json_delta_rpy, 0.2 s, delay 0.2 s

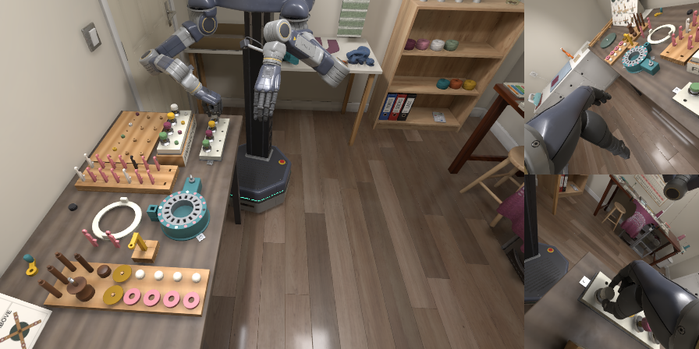R 405 -59 920, 0 0 -100, -30 95 0, 13, tips 15 28 124, 15 67 125, 7 44 74, -10 40 66, -21 39 59. L 559 204 1097, 0 0 -100, -100 0 0, 96, tips 15 12 123, 21 -106 124, 4 -106 125, -13 -107 122, -28 -104 102. Base. Camera 1361 421 1629, -67 -18 -72, -27 96 1

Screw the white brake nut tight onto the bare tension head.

{"right": {"position": {"x": -0.3, "y": 0.4, "z": -0.6}, "rotation": {"roll": 0.0, "pitch": 0.1, "yaw": -7.8}, "grip": 0.00, "middle": {"middle_x": 0.1, "middle_y": 0.1, "middle_z": -2.6}, "ring": {"ring_x": 0.0, "ring_y": -0.1, "ring_z": -2.8}, "little": {"little_x": 0.8, "little_y": 1.0, "little_z": -1.3}}}
